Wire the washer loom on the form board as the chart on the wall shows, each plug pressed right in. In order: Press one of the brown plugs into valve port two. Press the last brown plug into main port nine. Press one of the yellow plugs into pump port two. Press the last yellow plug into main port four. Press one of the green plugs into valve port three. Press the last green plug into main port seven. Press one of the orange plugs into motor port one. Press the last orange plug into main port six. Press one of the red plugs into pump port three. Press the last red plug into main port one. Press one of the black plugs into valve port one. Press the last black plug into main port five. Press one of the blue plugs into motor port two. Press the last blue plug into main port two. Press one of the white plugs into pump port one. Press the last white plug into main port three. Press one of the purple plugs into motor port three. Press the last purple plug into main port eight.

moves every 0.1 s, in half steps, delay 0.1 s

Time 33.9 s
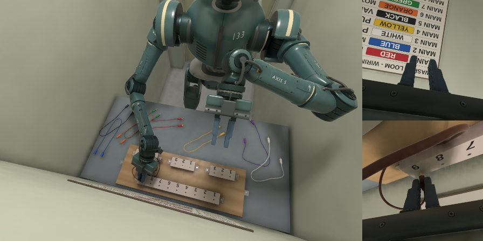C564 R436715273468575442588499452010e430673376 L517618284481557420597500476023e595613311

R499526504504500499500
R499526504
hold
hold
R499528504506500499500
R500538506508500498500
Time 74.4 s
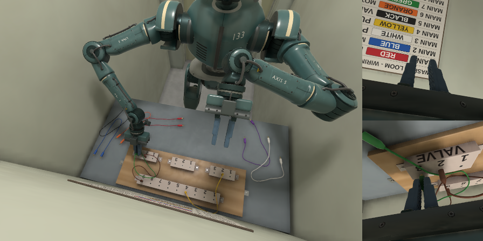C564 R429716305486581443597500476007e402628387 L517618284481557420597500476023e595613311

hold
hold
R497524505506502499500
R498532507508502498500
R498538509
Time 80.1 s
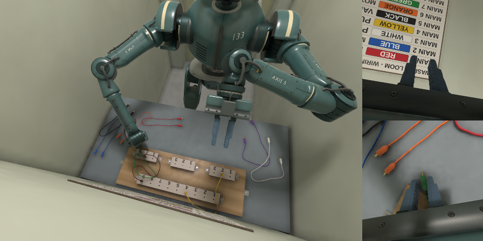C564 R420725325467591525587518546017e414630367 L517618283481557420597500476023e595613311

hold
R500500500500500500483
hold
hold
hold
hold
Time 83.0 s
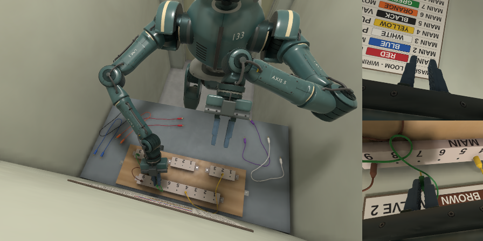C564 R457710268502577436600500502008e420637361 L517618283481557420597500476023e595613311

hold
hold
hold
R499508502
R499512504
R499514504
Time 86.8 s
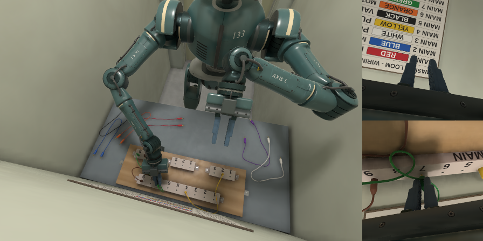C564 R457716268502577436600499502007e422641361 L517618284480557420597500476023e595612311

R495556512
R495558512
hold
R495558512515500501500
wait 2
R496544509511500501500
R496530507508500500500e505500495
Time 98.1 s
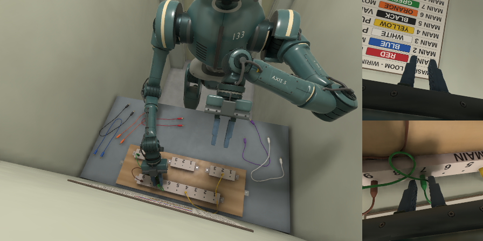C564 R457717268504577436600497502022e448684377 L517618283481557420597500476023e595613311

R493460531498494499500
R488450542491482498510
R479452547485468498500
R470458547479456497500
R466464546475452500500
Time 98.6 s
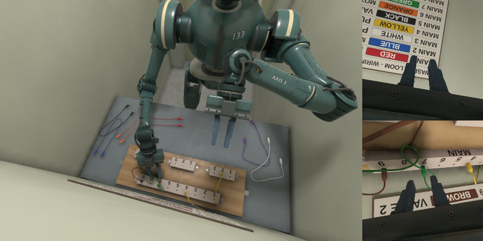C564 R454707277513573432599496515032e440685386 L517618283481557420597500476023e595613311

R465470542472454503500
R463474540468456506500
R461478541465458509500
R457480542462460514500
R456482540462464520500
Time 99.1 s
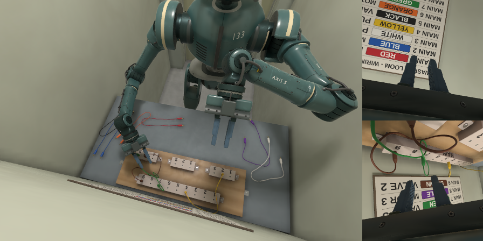C564 R444699288541554427584510554032e424680403 L517618283481557420597500476023e595613311

R456484540463466524500
R456488540464468528500
R455492542465472533500
R455496542466476537500
R455498542471478542500
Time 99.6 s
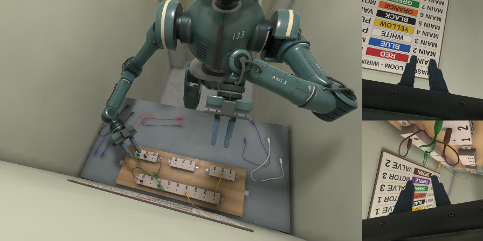C564 R432695299553540425558547566032e421678413 L517618283481557420597500476023e595613311

R455502542476480545500
R454504540479484548500
R456506540484486551500
R458508537491488554500
R460512537495490553500
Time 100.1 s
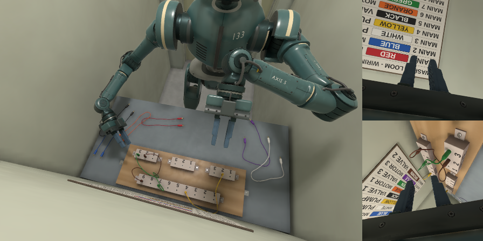C564 R421695310549544425524576561032e419675422 L517618283481557420597500476023e595613311

R464514536497490554500
R464516536501492555500
R465516533505494554500
R465518531507494554500
R466520531511496553500
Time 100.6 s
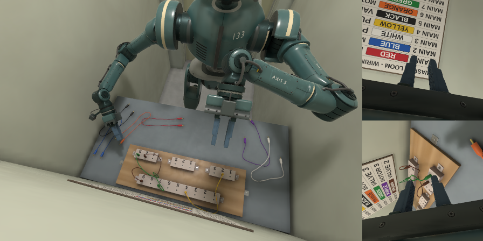C564 R410699320526564428474576559032e414667433 L517618283481557420597500476023e595613311

R466522531513498552500
R468524531515498552500e494482518
R470526530515500552500e501494512
R472528528517500553500e503502505
R474534527519502553500
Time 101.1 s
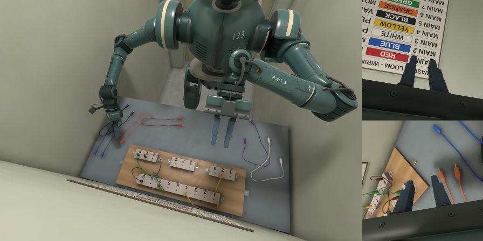C564 R401705329492577437441547565032e412661438 L517618283481557420597500476023e595613311

R475538523518504549500
R480540517518504547500
R488536509514504540500
R493528504511502528500
R497520503506502517500
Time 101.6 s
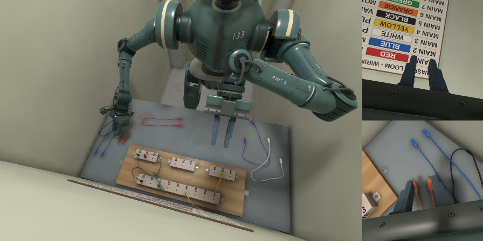C564 R396715334457575450430508571032e415666436 L517618283481557420597500476023e595613311

hold
hold
R500500500500500500487
R500508500
R498520500
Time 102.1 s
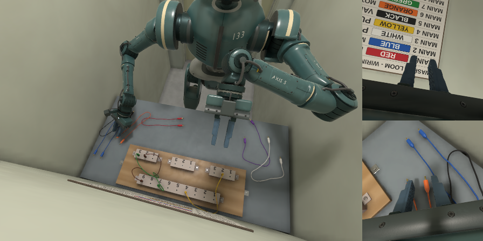C564 R395717334451573452430500572030e416669435 L517618283481557420597500476023e595613311

R496532501e513516501
R497538503e516518500
R499534502e512514499
R498526500e508510498
R498518500e508508498
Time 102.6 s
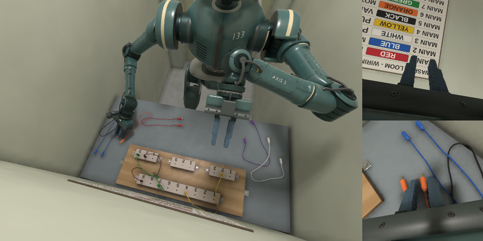C564 R395725335451573452430500572019e419672435 L517618283481557420597500476023e595613311

R500512500
hold
hold
hold
R500504500502500500481
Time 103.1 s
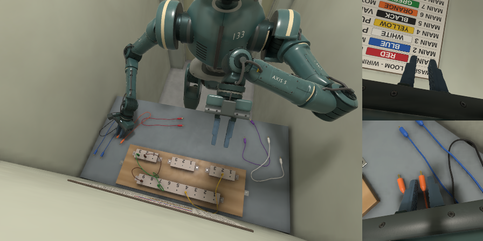C564 R394728335451573452430500572019e420673434 L517618283481557420597500476023e595612311

hold
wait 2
R499504502
hold
hold
R500484502500500498500
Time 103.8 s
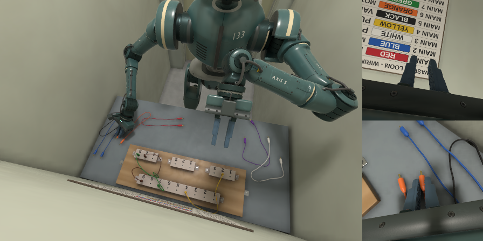C564 R395728334451573452430500572010e420673434 L517618283481557420597500476023e595613311

R505462503497502495500
R509434502488506484500
R513414501481510474500e482466525
R515402502474514463500e485466531
R517398502470516456500e492472533
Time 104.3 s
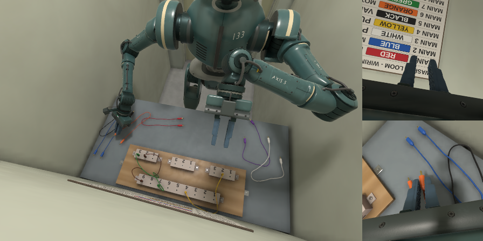C564 R396715335457574448434513574010e417668438 L517618283481557420597500476023e595612311

R519402501472516453500e499482529
R521410501474514453500e508494523
R521416501473514451500e513504517
R519418501475516450500e515512511
R519422501479516450500e513516501
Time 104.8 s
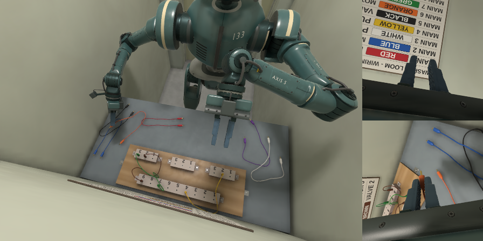C564 R401689336481573434460556573010e417664445 L517618283481557420597500476023e595613311

R521422503479514448500
R523424502481512447500
R523424501483512447500
R523424501485512446500
R525424502485510446500
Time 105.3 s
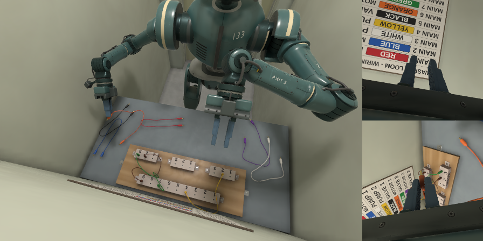C564 R407669336504563422503578563010e420668444 L517618283481557420597500476023e595613311

R525422502487510446500
R525418502488508445500
R527414501488506445500
R529412501490506445500
R531404501492504442500
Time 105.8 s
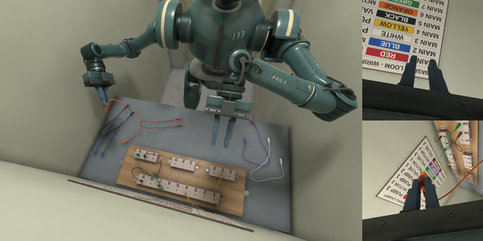C564 R414647337524546414548571552010e418670438 L517618283481557420597500476023e595613311

R532398502492502444500
R532398502493500454500
R530404503496500466500
R523426502498500482500
R515448501
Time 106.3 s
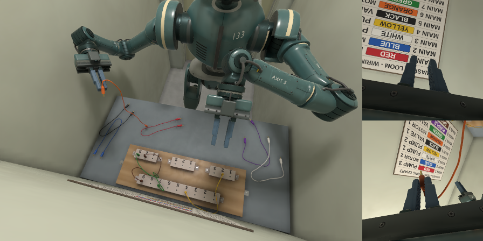C564 R422621337538526411575546547010e412664432 L517618283481557420597500476023e595613311

R508474500
hold
R500500500
hold
hold
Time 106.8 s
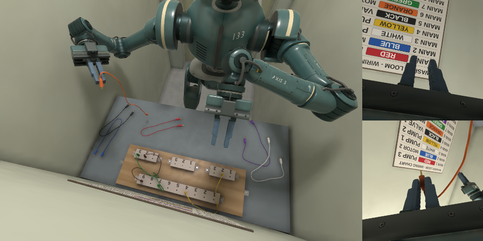C564 R424613337539525411577545546010e409660430 L517618283481557420597500476023e595613311

R500500500
hold
hold
hold
hold
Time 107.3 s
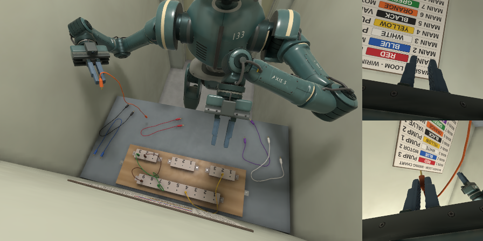C564 R424613337539525411577545546010e409660430 L517618283481557420597500476023e595613311

hold
hold
hold
hold
hold
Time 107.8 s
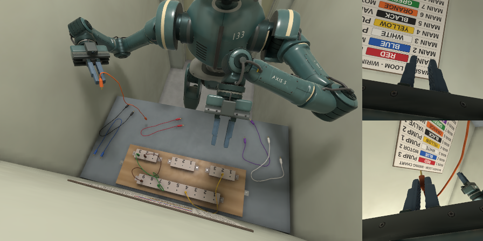C564 R424613337539525411577545546010e409660430 L517618283481557420597500476023e595613311

hold
hold
hold
hold
hold
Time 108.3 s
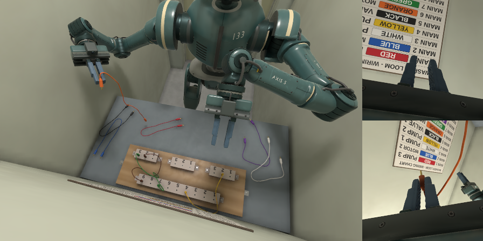C564 R424613337539525411577545546010e409660430 L517618283481557420597500476023e595613311

hold
hold
hold
hold
hold
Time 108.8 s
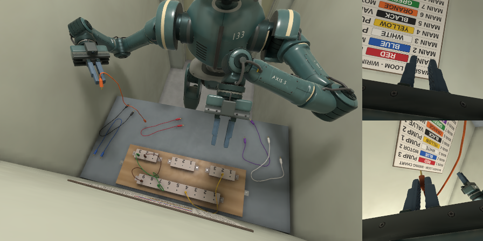C564 R424613337539525411577545546010e409660430 L517618283481557420597500476023e595613311

hold
hold
hold
hold
hold
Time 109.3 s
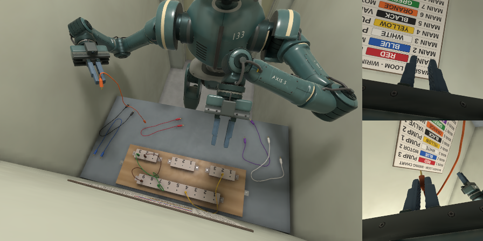C564 R424613337539525411577545546010e409660430 L517618283481557420597500476023e595613311

hold
hold
hold
hold
hold
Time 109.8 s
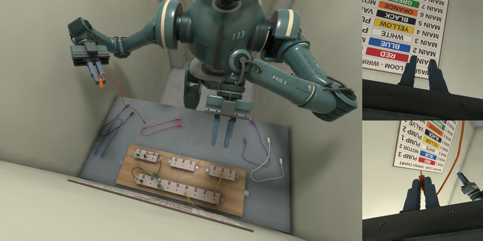C564 R424613337539525411577545546010e409660430 L517618283481557420597500476023e595613311

hold
hold
hold
hold
hold
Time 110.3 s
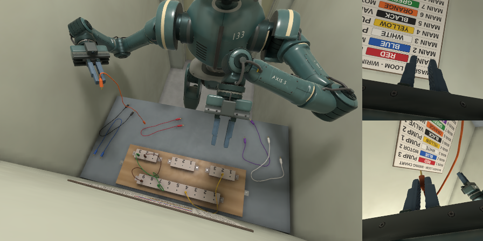C564 R424613337539525411577545546010e409660430 L517618283481557420597500476023e595613311

hold
hold
R504500499
R521498495500498498500e497494505
R543496491498496492500
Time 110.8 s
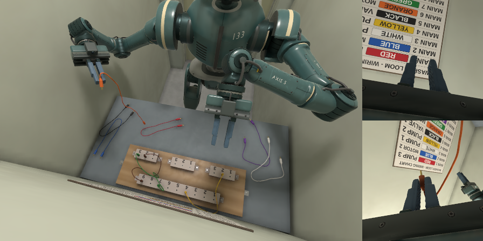C564 R424613337539525411577545546010e409660430 L517618283481557420597500476023e595613311

R575494486497488480500
R600490479494480468500
R615488475492474459500
R624486475491472455500e504516476
R626488477491472455500e501510471
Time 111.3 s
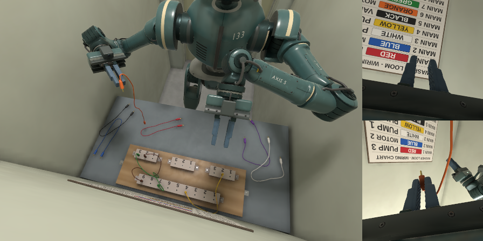C564 R442612333552514415578533553009e409661428 L517618283481557420597500476023e595613311

R626494475494474458500e497504464
R621506472500478465500e492496452
R616520471503480472500e494496442
R603548468509484479500e508514440
R583576463516488488500e524534449
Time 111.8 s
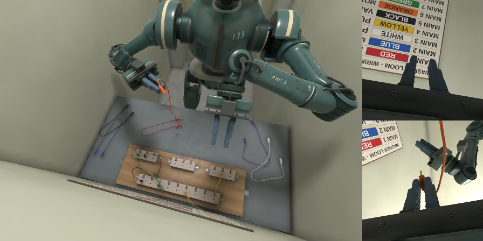C564 R479612326571487431570505571009e408662417 L517618283481557420597500476023e595613311

R557600455522492499500
R535614450529496507500
R520624448535502518500
R512626448538506528500
R504622450540510535500
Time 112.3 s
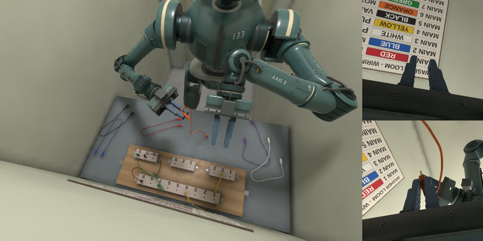C564 R493638314575501433566489574009e413669406 L517618283481557420597500476023e595613311

R501614452541514539500
R499608455539518542500
R500606457536520545500
R500606457532520546500
R499608455529520542500
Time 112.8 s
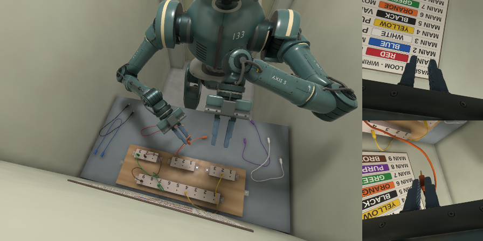C564 R494669301556549434579491560009e419671391 L517618283481557420597500476023e595612311

R500612457519514526500
R501614461507506511500
R500610467
R500600473
R500582484
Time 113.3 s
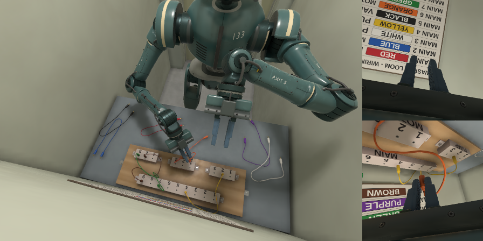C564 R494698290537569438586500551009e429676383 L517618283481557420597500476023e595612311

R500556494
R500530500
hold
R500500500
R500500500
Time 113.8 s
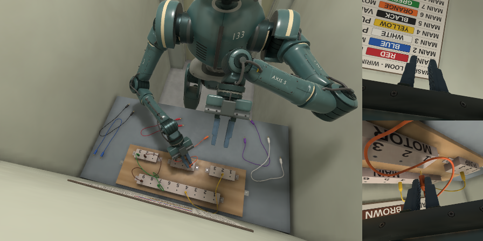C564 R494712288538568437586500551009e432680385 L517618283481557420597500476023e595613311

hold
hold
hold
R499506502
R497512503
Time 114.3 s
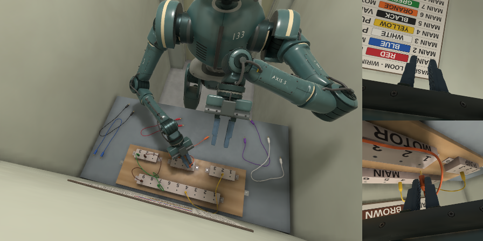C564 R494712288538568437586500551009e432680385 L517618283481557420597500476023e595613311

R497514503
R498514500
R501510498
R503506497
R501506498502500500500
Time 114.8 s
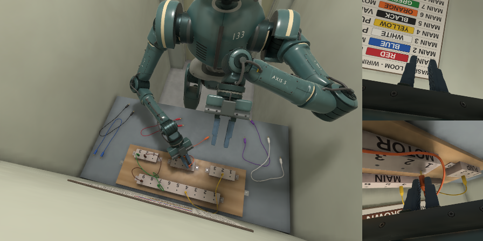C564 R494715288538568437586500551009e433680386 L517618283481557420597500476023e595613311

R500512500
R499518502504500501500
R499524502505500503500
R499522502
hold
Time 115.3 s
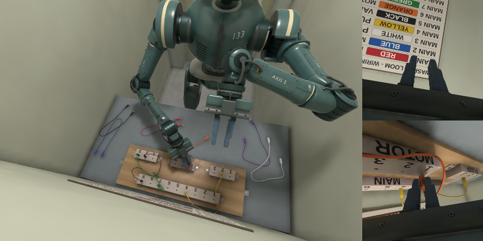C564 R494716289538569438586499552009e433681386 L517618283481557420597500476023e595613311

hold
hold
hold
hold
R497526505507500502500
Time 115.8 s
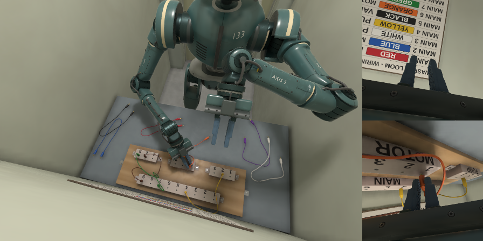C564 R494716289538569438586500552009e433681386 L517618284481557420597500476023e595613311

R496534507509500504500
R496542507
R494544510512502505500
R494548510
R495554512516500504500
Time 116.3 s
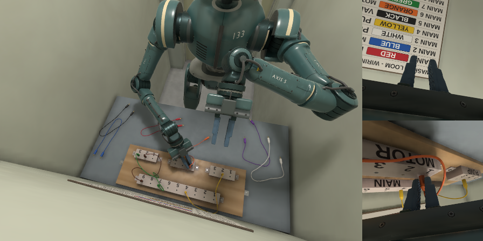C564 R494717289538569438586500552009e433681386 L517618284481557420597500476023e595612311

hold
hold
hold
R496540507512500505500
R497526505509500502500
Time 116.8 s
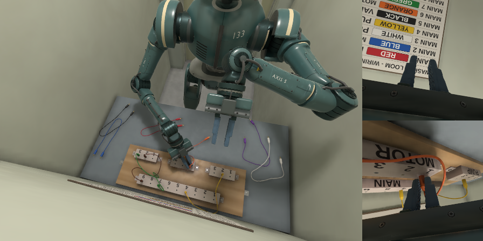C564 R494717289538569438586499552010e433681386 L517618284481557420597500476023e595613311

R497516503505500503500
R498508500502500501500
R500502500500500500500
R500496498
hold
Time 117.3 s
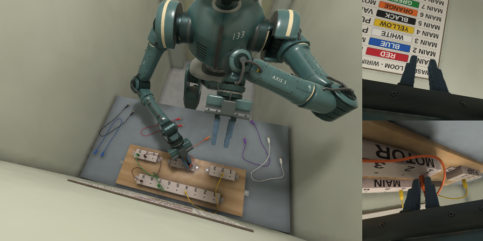C564 R494717289538569438585499552009e433681386 L517618283481557420597500476023e595613311

hold
R500496498498500499512
hold
hold
hold
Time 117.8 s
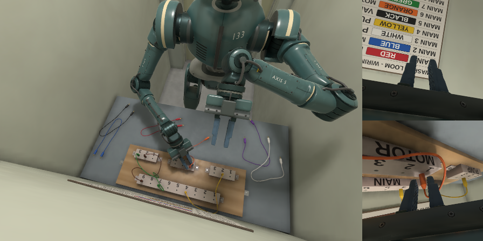C564 R494717288539568438585499552022e433681386 L517618283481557420597500476023e595612311

R499498502
R495486512
R489472523502502500500
R486456536511504493500
R488446544519508487510
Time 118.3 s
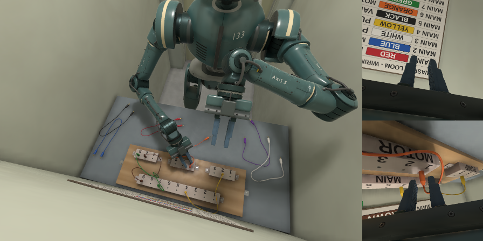C564 R493714291538568438586499551021e431680388 L517618283481557420597500476023e595612311

R499446546530514480500
R511454543539518476500
R518460541544520477500
R524464537546520476500
R527472534546522478500
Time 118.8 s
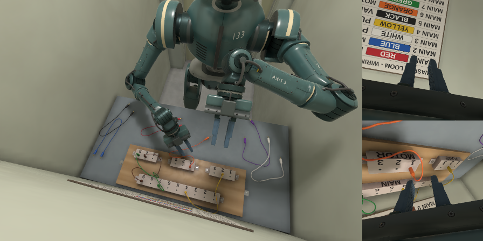C564 R493700302544577453589471535031e427677387 L517618283481557420597500476023e595613311

R531476534547522480500
R533484533545522483500
R533490533545524483500
R533498533546524485500
R531504534546522486500
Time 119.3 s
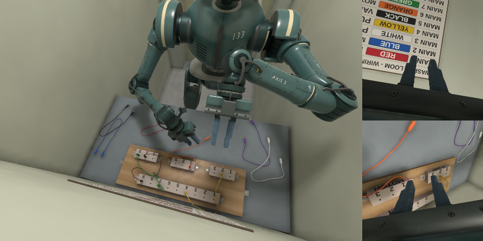C564 R501695312551583478585447498031e433678380 L517618283481557420597500476023e595612311

R531510532547522488500
R528516530549524492500
R528522528550524494500
R527526526548524494500
R525530527548522494500
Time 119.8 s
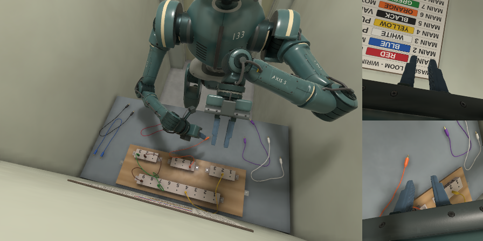C564 R509698320557582503575450456031e441681377 L517618283481557420597500476023e595612311

R522532523547522497500
R522538521549522500500
R519544520550520502500
R515548517546518503500
R511548512542518502500
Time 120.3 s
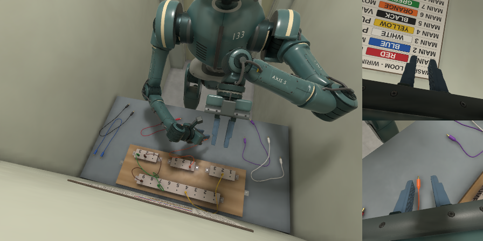C564 R515707326561574527562477425031e449684376 L517618283481557420597500476023e595612311

R506542507533514502500
R502532501523508502500
R500520500
R500508500502500501500
hold
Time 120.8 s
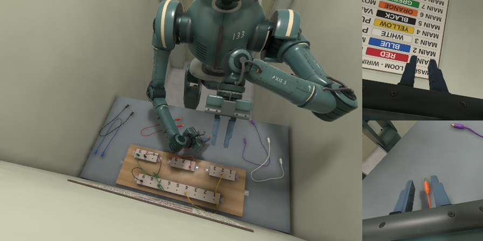C564 R517717328563566540553500415031e454685375 L517618283481557420597500476023e595612311

hold
R501508498500500500487
R501520498
R504532499
R504536499
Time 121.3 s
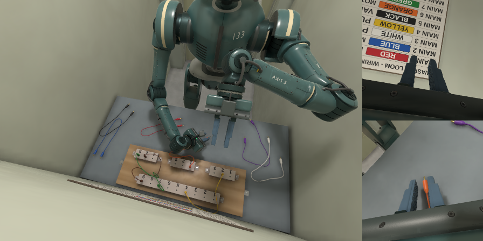C564 R517719328563567540554500416020e454685375 L517618283481557420597500476023e595613311

R502534500
R500526500
R500518500
R500512500
hold
